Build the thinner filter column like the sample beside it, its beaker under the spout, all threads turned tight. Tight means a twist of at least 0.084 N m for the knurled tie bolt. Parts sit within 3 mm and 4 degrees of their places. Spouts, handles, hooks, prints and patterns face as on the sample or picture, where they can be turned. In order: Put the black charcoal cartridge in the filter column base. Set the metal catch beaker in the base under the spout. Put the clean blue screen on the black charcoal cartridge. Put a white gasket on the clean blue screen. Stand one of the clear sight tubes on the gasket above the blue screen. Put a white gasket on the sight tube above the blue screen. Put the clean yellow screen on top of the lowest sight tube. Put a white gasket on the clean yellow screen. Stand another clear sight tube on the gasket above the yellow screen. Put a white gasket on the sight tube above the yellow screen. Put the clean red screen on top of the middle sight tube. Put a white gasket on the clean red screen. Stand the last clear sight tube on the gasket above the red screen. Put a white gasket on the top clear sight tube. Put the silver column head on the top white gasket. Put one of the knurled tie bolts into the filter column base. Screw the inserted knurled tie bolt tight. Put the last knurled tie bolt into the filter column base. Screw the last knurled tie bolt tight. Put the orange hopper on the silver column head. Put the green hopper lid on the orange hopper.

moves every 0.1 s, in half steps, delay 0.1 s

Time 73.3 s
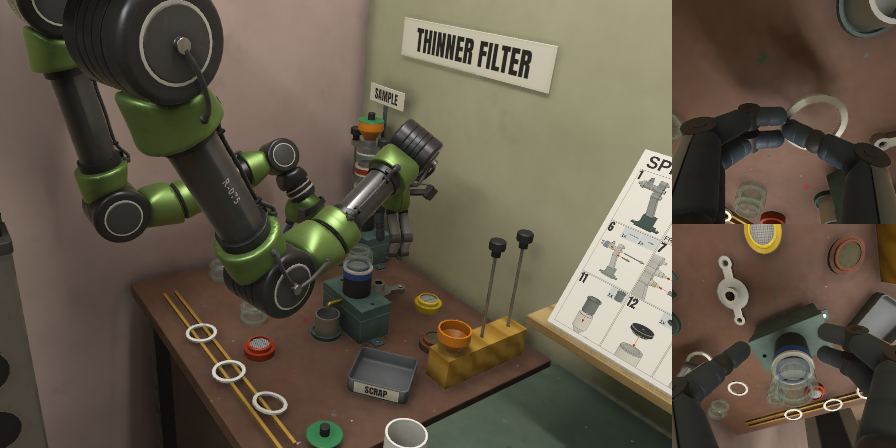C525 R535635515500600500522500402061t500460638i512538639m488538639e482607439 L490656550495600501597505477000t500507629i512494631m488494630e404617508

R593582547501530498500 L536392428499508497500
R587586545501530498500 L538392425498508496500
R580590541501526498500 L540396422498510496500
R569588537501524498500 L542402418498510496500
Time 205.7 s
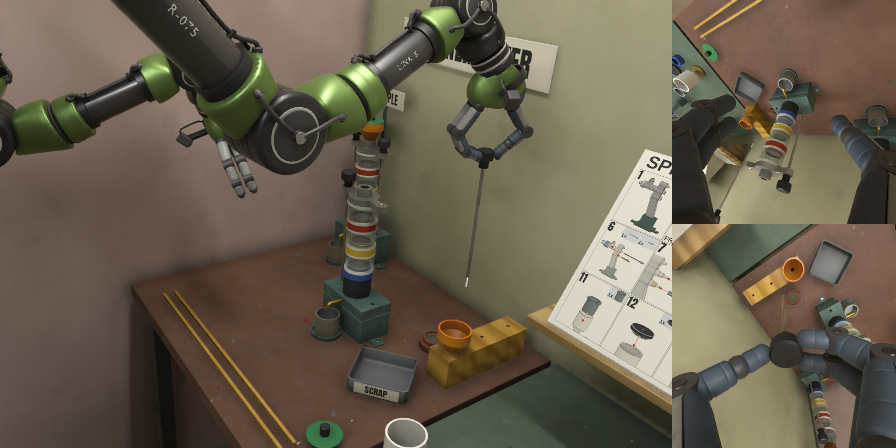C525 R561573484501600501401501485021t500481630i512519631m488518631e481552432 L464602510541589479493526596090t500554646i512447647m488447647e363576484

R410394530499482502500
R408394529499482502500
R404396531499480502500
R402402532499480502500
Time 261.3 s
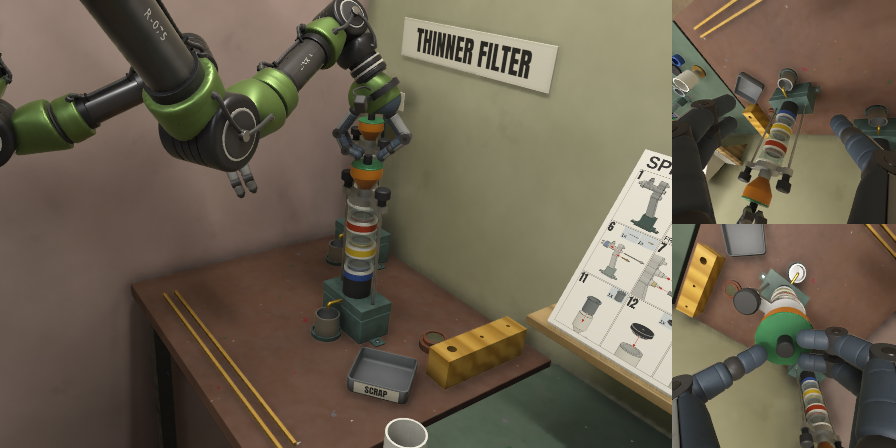C525 R518586508499600499404499529024t500477629i512518631m488518630e460557443 L464602511541589479493526596090t500554646i512447647m488447647e363576484

Rt500500501i500502501m500502501
R498490496
hold
hold
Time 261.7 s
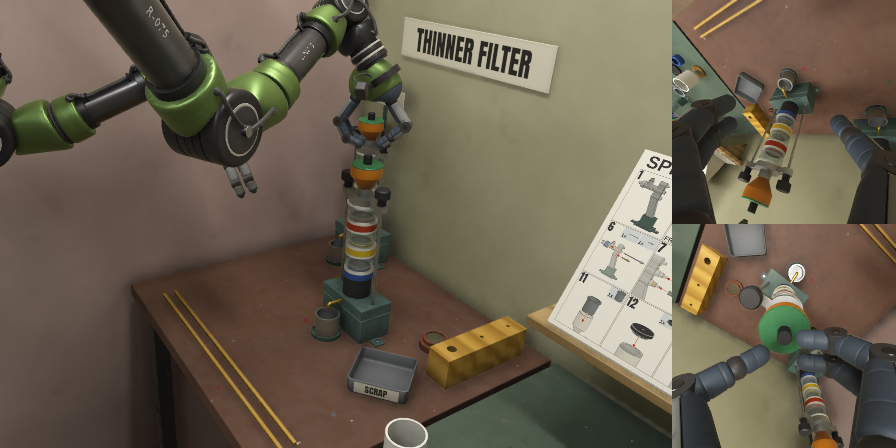C525 R518581508499600499404499529022t500479629i512519631m488519630e461556444 L463602511541589479493526596090t500554646i512447647m488447647e363576484

hold
R497486486t500492500i500509500m500509500
R493474473t500487501i500514501m500514501
R487470441
R479476410t500493501m500507501
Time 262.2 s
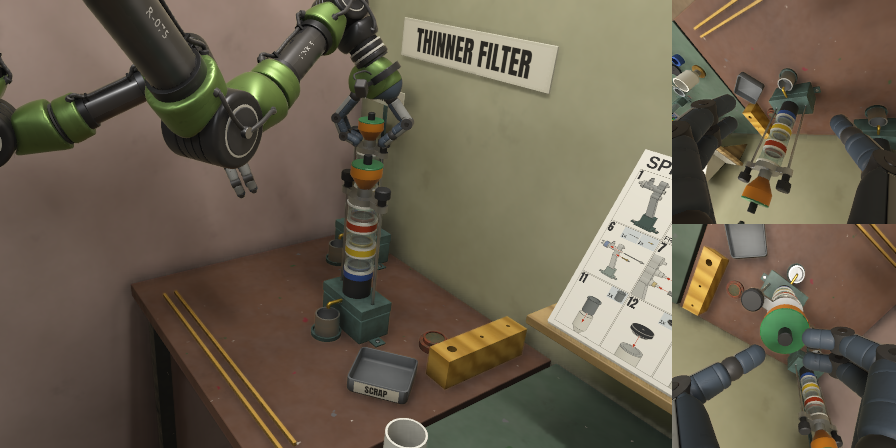C525 R518580507499600499404499528036t500473630i512526631m488526631e460556443 L464602511541589479493526596090t500554646i512447647m488447647e363576484

R474482384501500498500
R471490373
R471496370501500498500
R473502379
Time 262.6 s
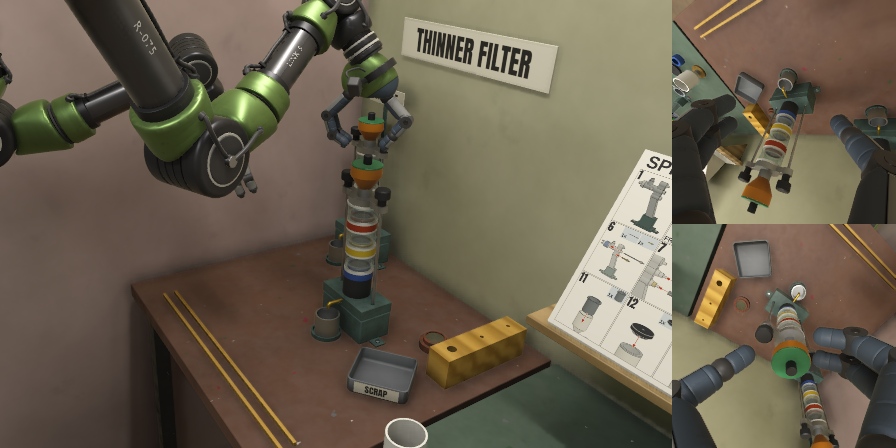C525 R514576490500600500404500529049t500466631i512533632m488533632e456564432 L463602511541589479493526596090t500554646i512447647m488447647e363576484

R477510402
R483516431
R490514462500500500500
hold
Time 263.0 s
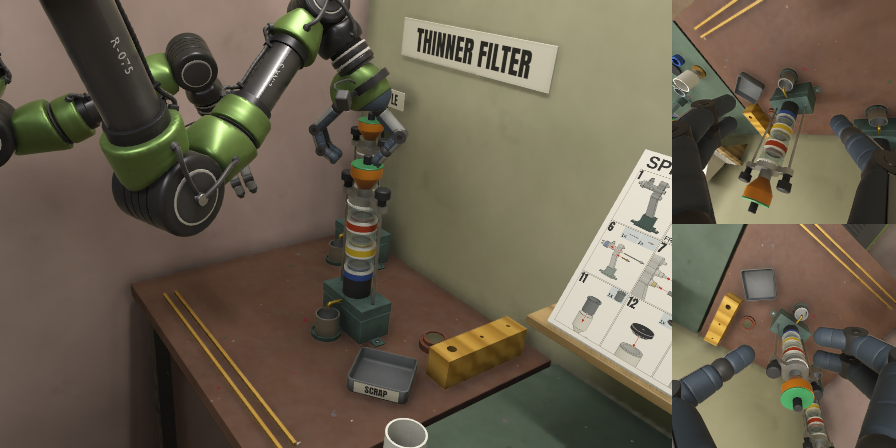C525 R510578473500600500404500529050t500466631i512533632m488533632e451570420 L463602510541589479493526596090t500554646i512447647m488447647e363576484

hold
hold
hold
hold
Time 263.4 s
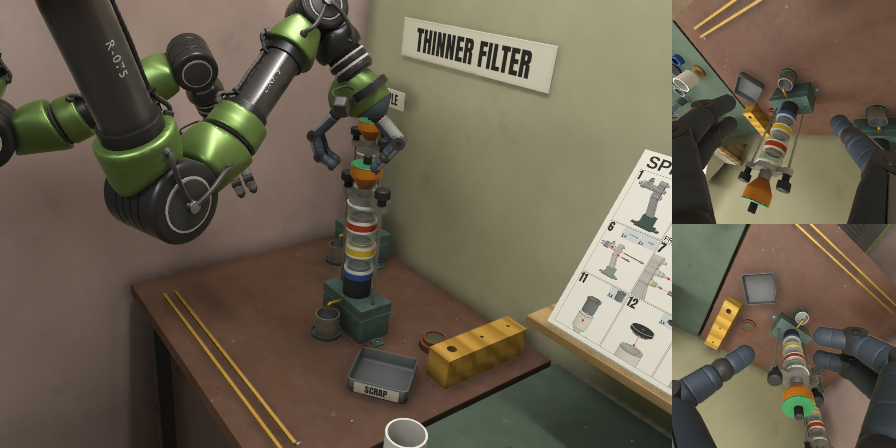C525 R510579471500600500404500529050t500466631i512533632m488533632e450571418 L464602511541589479493526596090t500554646i512447647m488447647e363576484

hold
hold
hold
hold
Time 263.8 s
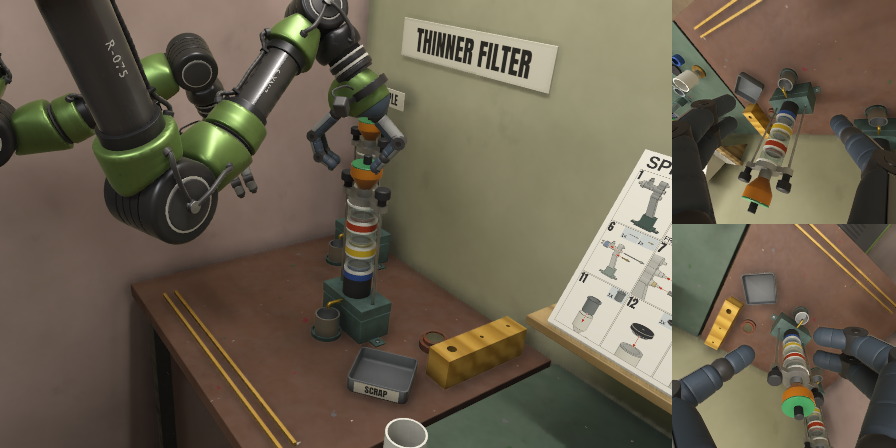C525 R510579471500600500404500529050t500466631i512533632m488533632e450571418 L464602510541589479493526596090t500554646i512447647m488447647e363576484

hold
hold
hold
hold
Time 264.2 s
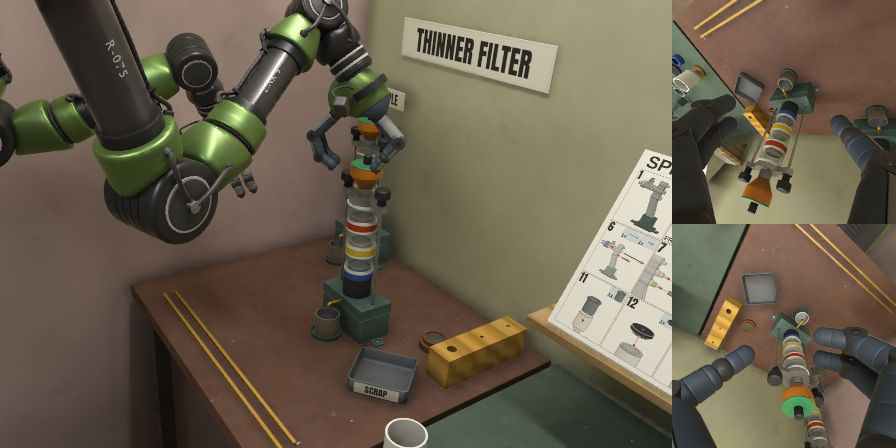C525 R510579471500600500404500529050t500466631i512533632m488533632e450571418 L464602510541589479493526596090t500554646i512447647m488447647e363576484

done
